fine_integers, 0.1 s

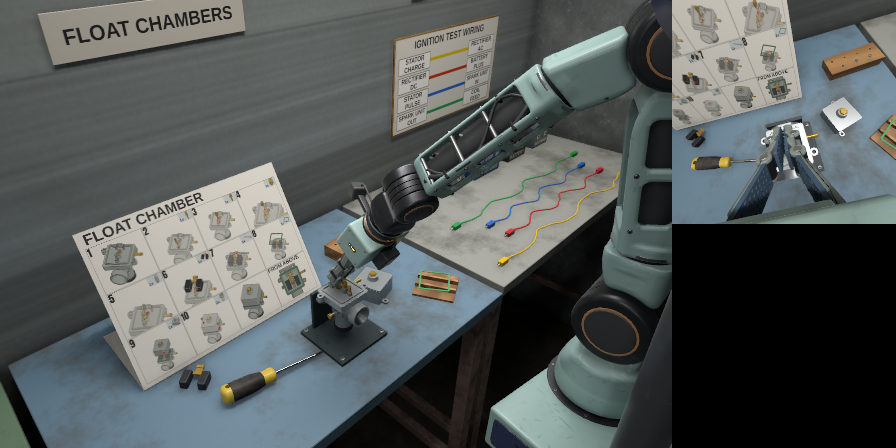R 442 197 144, 57 8 -82, 15 -99 0, 3. Base. Camera -198 622 719, 71 -47 -52, -56 -82 -3
44242,19728,14447,-29504,-2198,-9273,335,0,0,0

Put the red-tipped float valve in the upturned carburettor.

44153,19687,14457,-29503,-2191,-9279,1835,-2,-1,0
